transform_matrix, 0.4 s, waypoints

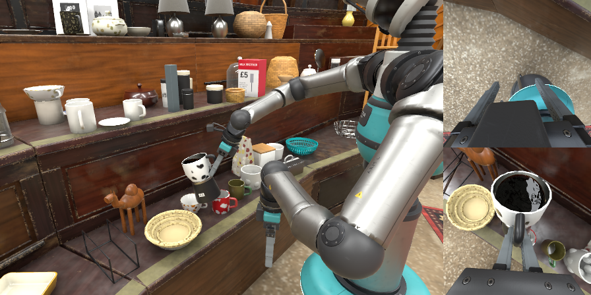R 517 -178 194, 45 -1 -89, -1 -100 1, 14. L 277 93 110, 0 0 -100, 0 -100 0, 80. Camera 251 692 631, 24 -90 -35, -97 -25 -1
right matrix: 0.895 -0.014 0.447 0.517 -0.009 -1.000 -0.014 -0.178 0.447 0.009 -0.895 0.194; gripper: 0.014
left matrix: 1.000 0.000 -0.001 0.277 0.000 -1.000 0.001 0.093 -0.001 -0.001 -1.000 0.110; gripper: 0.080

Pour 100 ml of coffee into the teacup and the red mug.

right matrix: 0.916 -0.013 0.401 0.525 -0.007 -1.000 -0.016 -0.177 0.401 0.012 -0.916 0.197; gripper: 0.000
left matrix: 1.000 0.000 -0.001 0.277 0.000 -1.000 0.000 0.093 -0.001 0.000 -1.000 0.110
